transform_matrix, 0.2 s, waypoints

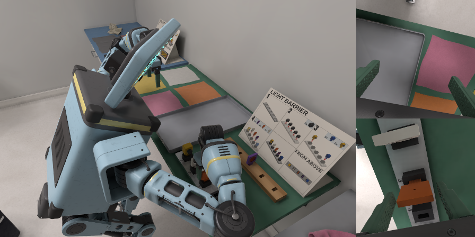R 366 -259 90, -1 -1 -100, 100 -1 -1, 66. L 346 236 284, 1 0 -100, 1 100 0, 110. Base. Camera 4 -721 830, 35 70 -62, 89 -45 0
right matrix: 0.006 1.000 -0.008 0.366 1.000 -0.006 -0.008 -0.259 -0.008 -0.008 -1.000 0.090; gripper: 0.066
left matrix: -1.000 0.007 0.008 0.346 0.007 1.000 -0.005 0.236 -0.008 -0.005 -1.000 0.284; gripper: 0.110
base: 0.000 0.000 0.000

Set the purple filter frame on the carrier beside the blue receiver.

right matrix: 0.008 1.000 -0.004 0.366 1.000 -0.009 -0.017 -0.259 -0.017 -0.004 -1.000 0.112
left matrix: -1.000 -0.002 0.001 0.346 -0.002 1.000 0.000 0.235 -0.001 0.000 -1.000 0.284
